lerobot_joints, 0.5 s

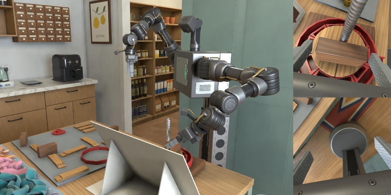R joints 149 -6 -133 99 -30 51 -160, 453 -11 354, 0 0 -100, 0 -100 0, 110. L joints 91 108 -106 99 -43 38 44, 338 577 135, 52 -57 -64, -74 -67 0, 100. Torso joints 737. Base. Camera 645 1545 563, -18 -96 -22, -98 19 0
{"right_j1.pos": 148.6, "right_j2.pos": -5.6, "right_j3.pos": -133.2, "right_j4.pos": 99.4, "right_j5.pos": -30.2, "right_j6.pos": 50.6, "right_j7.pos": -160.2, "right_grip.pos": 100, "left_j1.pos": 90.6, "left_j2.pos": 108.0, "left_j3.pos": -106.0, "left_j4.pos": 99.5, "left_j5.pos": -43.1, "left_j6.pos": 37.7, "left_j7.pos": 43.5, "left_grip.pos": 91, "t1.pos": 737.3, "forward.pos": 0.0, "left.pos": 0.0, "turn_left.pos": 0.0}

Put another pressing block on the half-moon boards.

{"right_j1.pos": 148.6, "right_j2.pos": -5.6, "right_j3.pos": -133.2, "right_j4.pos": 99.4, "right_j5.pos": -30.2, "right_j6.pos": 50.6, "right_j7.pos": -160.2, "right_grip.pos": 100, "left_j1.pos": 87.7, "left_j2.pos": 110.1, "left_j3.pos": -92.1, "left_j4.pos": 100.6, "left_j5.pos": -53.4, "left_j6.pos": 40.3, "left_j7.pos": 44.6, "left_grip.pos": 91, "t1.pos": 737.3, "forward.pos": 0.1, "left.pos": 0.0, "turn_left.pos": 0.0}
